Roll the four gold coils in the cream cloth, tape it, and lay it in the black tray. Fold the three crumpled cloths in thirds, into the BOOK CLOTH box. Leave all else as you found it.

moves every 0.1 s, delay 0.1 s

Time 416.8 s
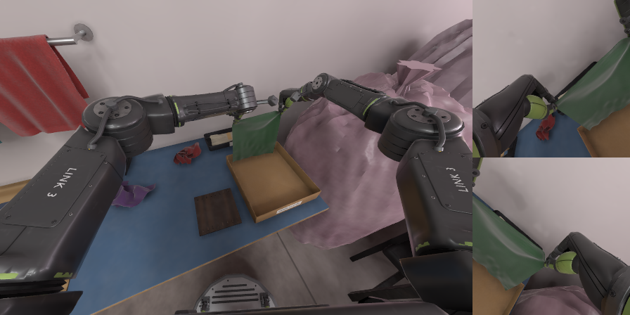C547 R560593411490597524451475583000t516541626i516552626m507545563r490543556l478541551e591547306 L505592390491597524520526405000t514458624i518449626m506455563r490457556l478458551e452543308 E497546

R505507491 L502507490
R505503488 L503504487
R505501485 L503502485
R505501483 L504502484
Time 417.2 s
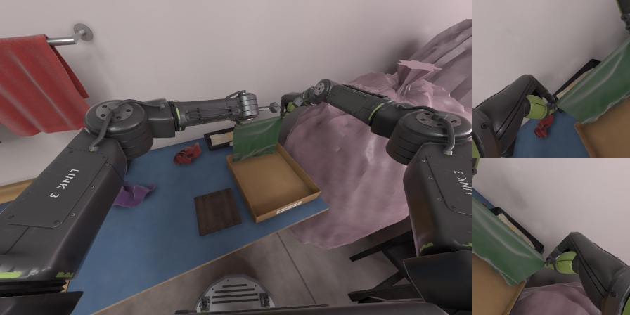C547 R562597408490597524451474583000t516541626i516552626m507545563r490543556l478541551e596548304 L506595386490596524520526405000t514458624i518449626m506455563r490457556l478458551e451544308 E497546

R505502483 L504502484
R505502484e512494492 L504503485499500500500
R504504485500500499500 L504505486
R504506487 L503506486
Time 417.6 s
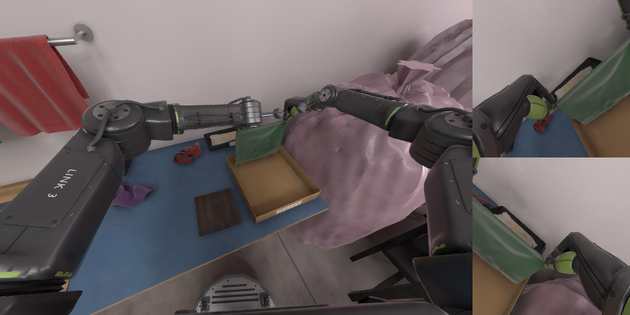C547 R564599402490597524451474583000t516541626i516552626m507545563r490543556l478541551e603545300 L509597380490597524520526405000t514458624i518449626m506455563r490457556l478458551e450545308 E497546

R504508487 L503508487
R504507487 L503508487
R505505486 L504506486
R505503485 L504504485e504499500
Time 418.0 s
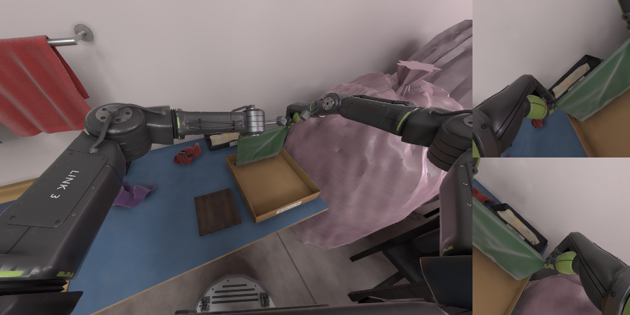C547 R566602396491597524451475583000t516541626i516552626m507545563r490543556l478541551e608544296 L511601375490597524520525405000t514458624i518449626m506455563r490457556l478458551e450546308 E497546

R504503487 L503504486
R503504489 L502504488
R502507491 L501507491
R502509494 L501511494
